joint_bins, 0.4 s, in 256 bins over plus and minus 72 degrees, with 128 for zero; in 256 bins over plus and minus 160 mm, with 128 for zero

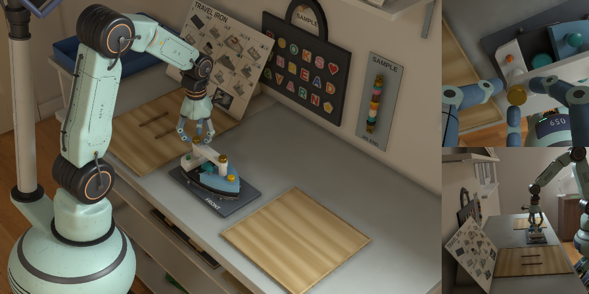R joints -5 3 120 -1 47 147, 363 32 139, 1 0 -100, -78 -62 -1, 36, tips 0 -25 146, 23 13 146, -24 11 147. Torso joints 245. Base. Camera -560 -1107 1261, 52 58 -62, 75 -66 0

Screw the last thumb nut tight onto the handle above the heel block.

128 126 127 128 131 129 59 128 128 128 127 127 128 131 126 127 128 128 128 128
